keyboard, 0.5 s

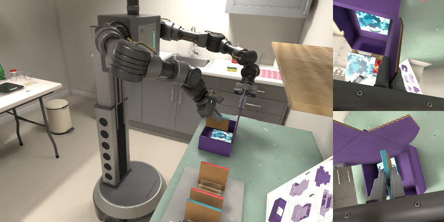R 250 441 835, 64 74 20, -34 51 -79, 9. L 406 462 999, -28 71 -65, 92 0 -40, 3. Base. Camera 1491, 2 45 89, 100 -5 0

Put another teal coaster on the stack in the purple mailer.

R> d8 f5 w14 i3 l1 x9 L> x2
